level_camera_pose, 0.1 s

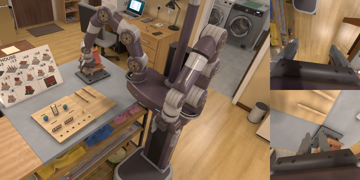R -226 836 1188, 3 98 21, -99 1 11, 26. L 206 715 581, -1 100 0, 73 0 -68, 94. Base. Camera 1013, 7 63 78, 99 -11 0
R444709547503598521401501511026 L551679395499600500573500432094 B500500500

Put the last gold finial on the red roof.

R443714534504598521402500518026
